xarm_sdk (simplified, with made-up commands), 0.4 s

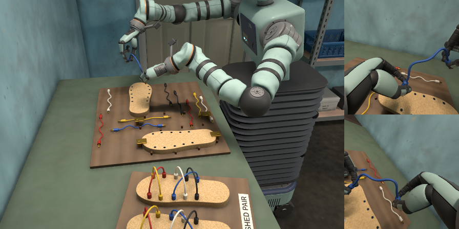R 634 89 183, 1 23 -97, 89 44 11, 1, tips 13 30 104, 13 49 105, 6 37 54. L 578 172 137, 41 -65 -64, -82 -57 5, 3, tips 13 -30 104, 13 -52 105, 5 -38 53. Base. Camera 593 1162 632, -10 -82 -56, -99 12 0
right.set_servo_cartesian([634.4, 89.3, 183.1, 173.4, -11.6, 117.6])
right.set_gripper_position(8)
right.move_thumb(12.8, 29.8, 104.0)
right.move_index(13.4, 49.4, 105.1)
right.move_middle(5.7, 37.1, 54.3)
left.set_servo_cartesian([578.3, 171.8, 137.0, 175.6, -50.0, -51.6])
left.set_gripper_position(28)
left.move_thumb(13.1, -29.7, 104.4)
left.move_index(13.3, -52.1, 105.2)
left.move_middle(5.1, -37.6, 53.0)
base.move(0.0, 0.0, 0.0)

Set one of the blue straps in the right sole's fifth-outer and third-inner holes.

right.set_servo_cartesian([634.3, 89.4, 183.2, 173.4, -11.6, 117.6])
right.set_gripper_position(0)
right.move_thumb(13.7, 35.9, 102.1)
right.move_index(14.3, 43.5, 103.2)
right.move_middle(5.6, 37.0, 54.1)
left.set_servo_cartesian([578.5, 171.6, 137.0, 175.6, -50.0, -51.6])
left.set_gripper_position(187)
left.move_thumb(13.0, -18.2, 104.4)
left.move_index(13.2, -60.7, 105.1)
left.move_middle(5.1, -36.6, 57.0)
base.move(0.0, 0.1, 0.0)
